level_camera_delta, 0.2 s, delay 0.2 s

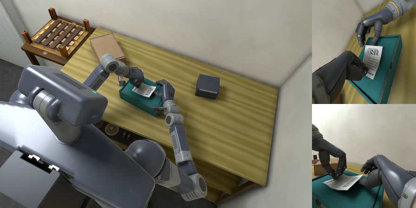R 64 949 700, -50 56 66, 30 -60 74, 17, tips 15 30 124, 21 63 125, 4 63 125, -13 63 122, -28 65 109. L -38 965 715, 5 100 2, -94 6 -34, 0, tips 13 -45 123, 21 -49 125, 4 -49 125, -12 -51 122, -28 -53 110. Base. Camera 1053, 6 85 53, 100 -7 0

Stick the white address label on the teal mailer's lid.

R521493493500500500499t500501500i501501501m500501500r500500500 L499506500499500501500t504483493i499511496m500505498r500500500l500500500 B500500500
